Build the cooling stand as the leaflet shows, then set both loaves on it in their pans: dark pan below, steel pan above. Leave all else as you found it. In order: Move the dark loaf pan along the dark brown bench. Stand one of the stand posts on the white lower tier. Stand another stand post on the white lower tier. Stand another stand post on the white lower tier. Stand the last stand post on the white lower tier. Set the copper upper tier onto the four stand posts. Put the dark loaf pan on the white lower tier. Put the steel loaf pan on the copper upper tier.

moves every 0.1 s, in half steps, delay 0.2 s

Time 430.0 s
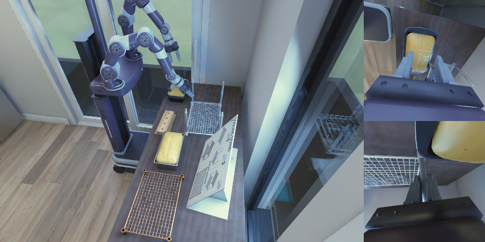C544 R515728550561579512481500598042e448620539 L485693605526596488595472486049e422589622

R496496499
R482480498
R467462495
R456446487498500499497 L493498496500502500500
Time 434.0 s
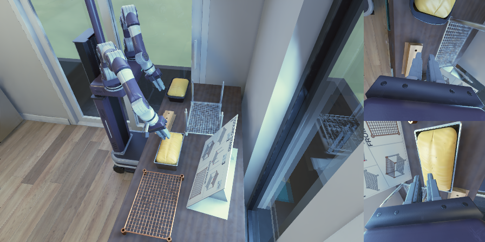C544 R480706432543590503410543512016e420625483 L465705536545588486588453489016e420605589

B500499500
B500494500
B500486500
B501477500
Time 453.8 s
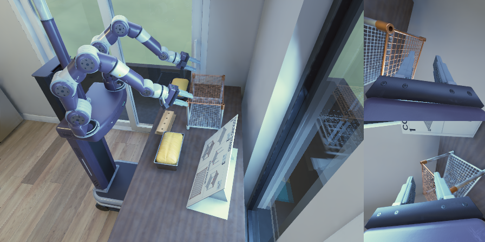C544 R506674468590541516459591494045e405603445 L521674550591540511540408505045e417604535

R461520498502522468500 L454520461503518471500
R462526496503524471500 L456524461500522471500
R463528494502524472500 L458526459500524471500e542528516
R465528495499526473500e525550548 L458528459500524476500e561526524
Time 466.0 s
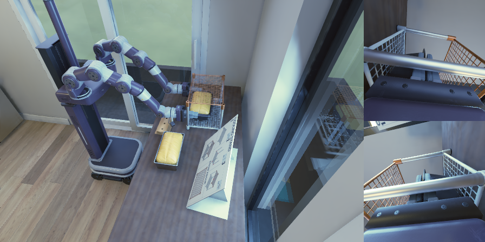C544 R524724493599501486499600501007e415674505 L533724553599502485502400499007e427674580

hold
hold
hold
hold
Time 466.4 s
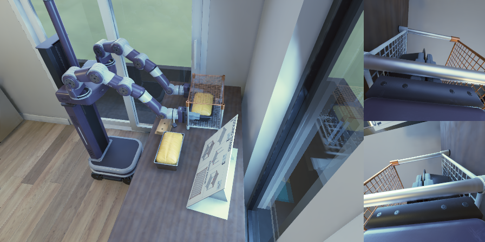C544 R524725493599501486499600501007e416677505 L533725553599502484501400499007e427677580

R496498499 L498496503
R496500499 L497498505
hold
L498498503
hold
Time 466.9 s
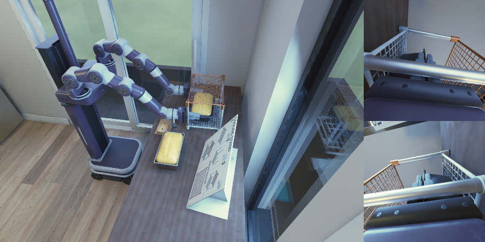C544 R524725493599500486500600501007e416677505 L533725553599501484501400499007e427678580

hold
R497496501
hold
hold
hold
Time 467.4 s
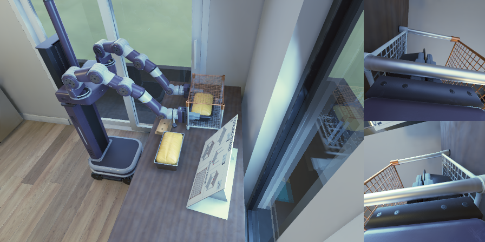C544 R524725493599500486500600501007e416677505 L533726553599501484501400499007e427678580

hold
R497494501
hold
hold
R497496501500500500523 L496496502500500500523
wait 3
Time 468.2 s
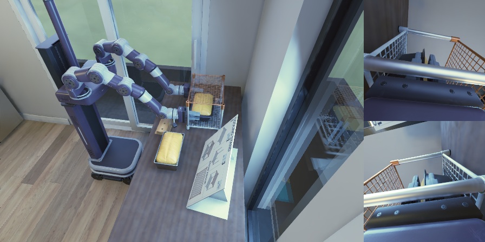C544 R524724493599500486500600501030e416677505 L533725553599501484501400499030e427678580

R496500502 L497500501
R483500503 L483500503
R461502505499500497500 L461498505
R436500510 L437496508
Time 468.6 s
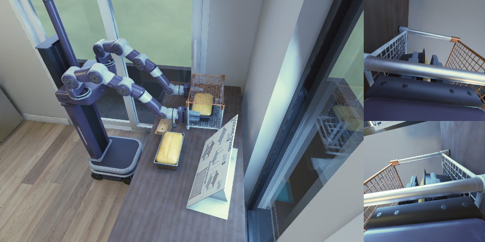C544 R523725493599500486500600501030e415676505 L532726554599501484501400499030e427677580

R419500513 L418496510
R411498514 L409498513
R408498515 L406500514
R410492509501502503500 L410494512499502502500
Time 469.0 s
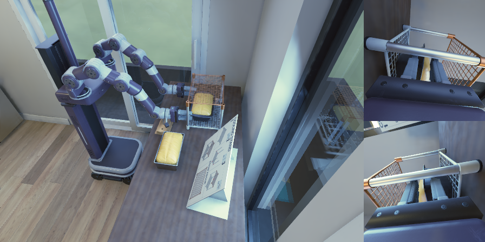C544 R507725495599500486500600501030e412668506 L516725556599502484501400499030e422667580

R414484502501502506505 L413486507499504504505
R436466483503504514500 L438466492503506514500
R468444462505506525504 L471444475506512523503
R491428446505508532500 L495428468506514531500
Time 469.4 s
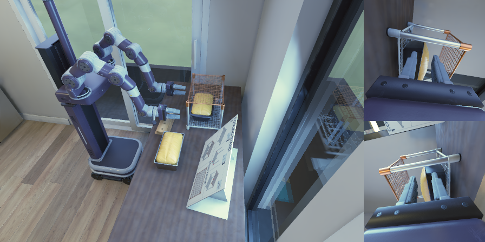C544 R490722495599505484495600502035e406655506 L500722557598507481507400498035e416655579

R496424442506508533503 L502426465508516534503
R495426443508508534500 L500426464510516536500
R490428443508510534503 L496430466511516534503
R485436444508510534500 L491438467511516534500
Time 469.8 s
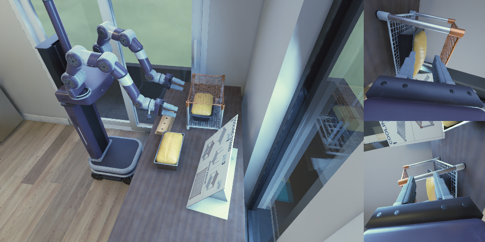C544 R489708484594529480472596507042e399632502 L499708549591530472529405491041e411633582

R479448445510510536500 L482448469511516534500
R468464447510510536500 L472462469514516533500
R457476449510510536500 L461478469514516533500
R445494453511510534500 L450496471515514532500
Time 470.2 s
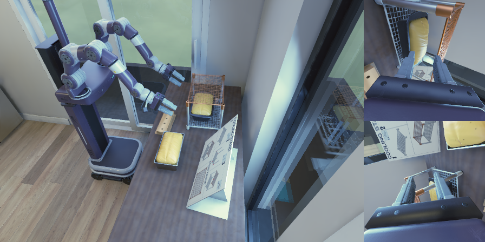C544 R484697471580554476448584516045e391617499 L495697541576555466551417477044e405619584

R437512457511512534503 L441512472515512532503
R432524461510512531500 L436526473514510529500
R428530463510508528500 L431532473512508525500
R428532463510506524500 L429534473510506524500
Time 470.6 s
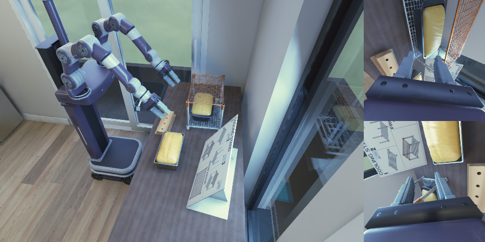C544 R473699463566571475434570526048e386612496 L485699537561572467563430466047e401614582

R433528467509502518500 L433530474508500520500
R441520472507498512500 L443520474507496514500
R448514477505498511500 L451514476505494511500
R453512480505498511500 L454514479502494511500
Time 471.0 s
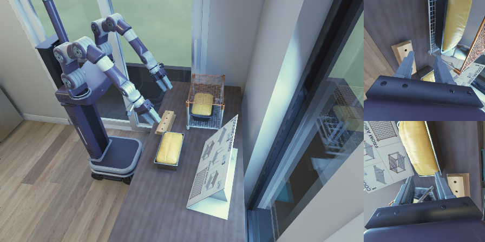C544 R460705456555581478426559531048e380614493 L472705531551581471572442462047e397614579

R451512476505496511500 L451514476504492512500
R432514468507490512500 L432514461503486514500
R414512459508484513500 L414512449502478516500
R408508457508480513500 L407508442499472516500
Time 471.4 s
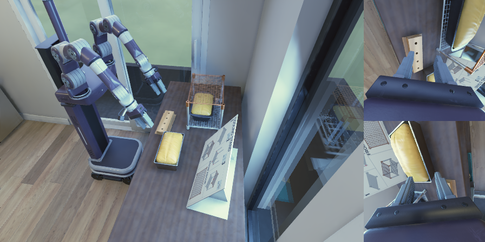C544 R447708450548586485419551529048e375615490 L459708524545587478580450467047e393615575

R416504460507478512500 L414504444498470513500
R435502471506482509500 L435502456498476511500
R456500480503488507500 L457502471497484508500
R477500492501494506500 L477500487
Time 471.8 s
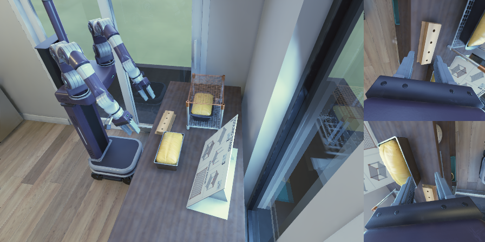C544 R432709442544589495413544521048e368616485 L444709514542590485588456482047e386617568

Re561400428 L491500496499498502500e507478483
hold
hold
L499502502
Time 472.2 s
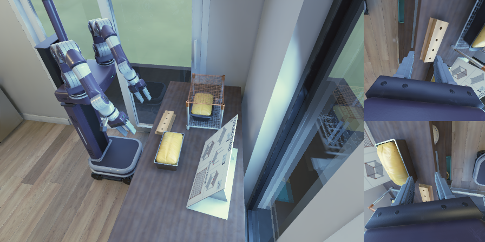C544 R431706441544590498412543518048e372606479 L441709512541590486590458486047e386614565

hold
hold
hold
hold
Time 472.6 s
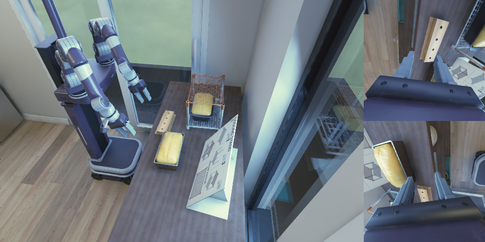C544 R429710441542591497411542519048e374604476 L441709512540590486590458486047e386615565

R501498503
R501496506 L501498503
R502494508
hold
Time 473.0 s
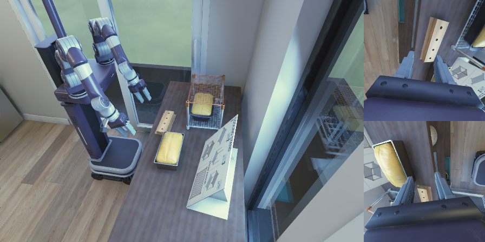C544 R430710441542591497411542519048e375604476 L442709512540590486590458486047e386615565

hold
R498498503
hold
L498498503 B502499500
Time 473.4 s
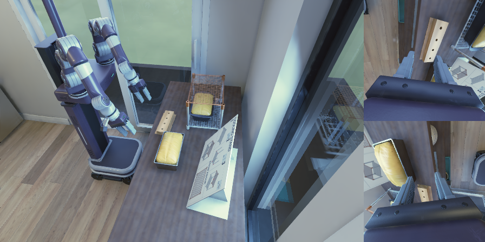C544 R430709442542591497411542519048e375603476 L442709512540590486590458486047e386615565

B510496500
B523492500
B536487500
B547482500
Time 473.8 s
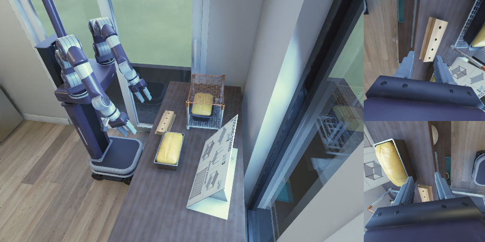C544 R432708440543590497411543518048e379603474 L444709511541590486589457486047e390615563

B555479499
B558478499
B558479500
B554480500
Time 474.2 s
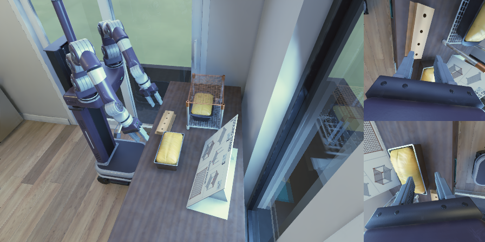C544 R454710427542591497411542519048e399603462 L466710498540590486590458486047e410615551

B547483500
B537486500
B524491500
B510496500
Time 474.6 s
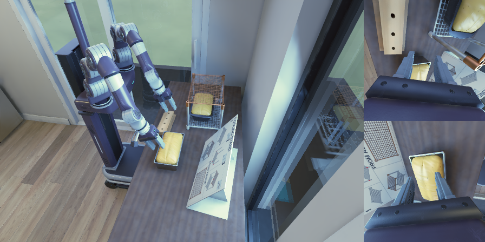C544 R474710416542591497411542519048e417603452 L486710486540591486590458486047e429614541

hold
hold
hold
hold
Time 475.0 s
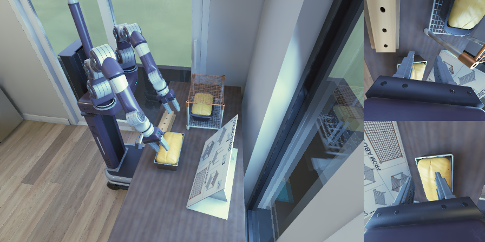C544 R474709416542591497411542519048e419603451 L486709486540590486589458486047e431614540

hold
hold
hold
hold
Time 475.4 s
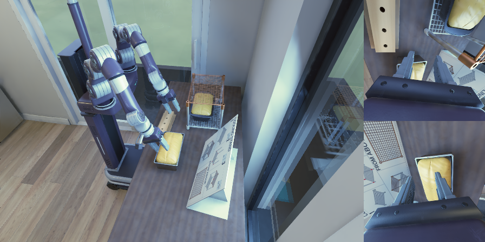C544 R475710415542591497411542519048e419603450 L487710486540591486590458486047e431614539

hold
hold
R498512484 L498512484
R498526467 L498526467
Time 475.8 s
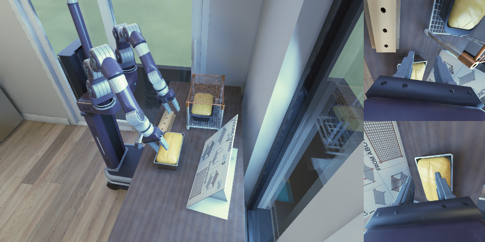C544 R475709416542591497411542519048e419603450 L486709486540590486590458486047e431614539

R496538452 L496538452
R497542445 L497544445
R495538451 L496538452
R496528466 L496526466
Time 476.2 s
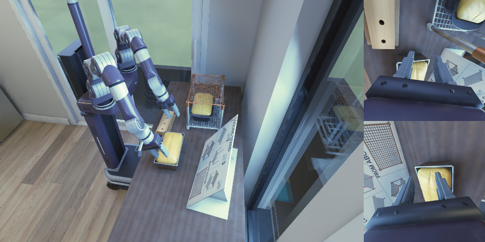C544 R474717406542591497411542519048e420612444 L486717477540591486590458486047e433622531

R497512483 L496512485
L498502496
hold
hold
